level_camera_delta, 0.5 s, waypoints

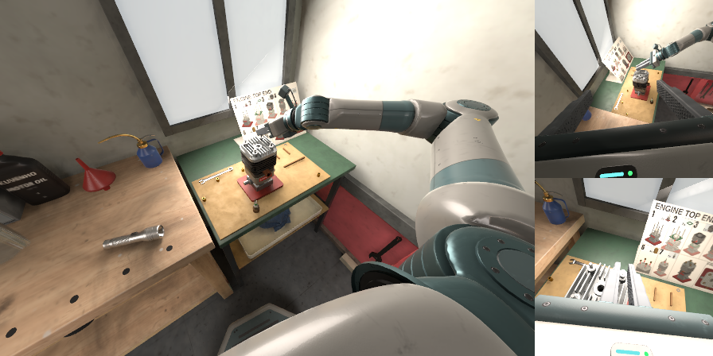R -22 375 595, -57 58 59, 72 0 69, 14. L -363 -11 230, 45 53 72, 85 1 -53, 128. Base. Head -24 47. Camera 640, 0 73 68, 100 0 0

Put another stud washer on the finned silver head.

R500511500500499500498 L500500500 B499500500
